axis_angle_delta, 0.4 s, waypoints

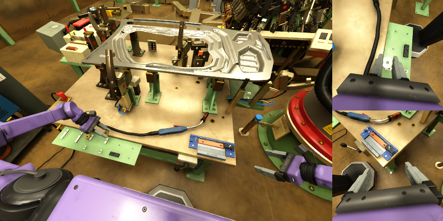R 376 -356 135, 37 53 -76, 82 -57 0, 94. L 360 422 65, 0 -61 -79, -100 -1 0, 27. Base. Head 14 53. Camera 122 18 706, 58 15 -80, 24 -97 0

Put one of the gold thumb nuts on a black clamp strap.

right position: 0.0 0.0 0.0
left position: 5.0 -17.1 1.4; rotation: -0.91 -0.39 0.15 0.3; gripper: 0.0
base: 0.0 0.0 0.0
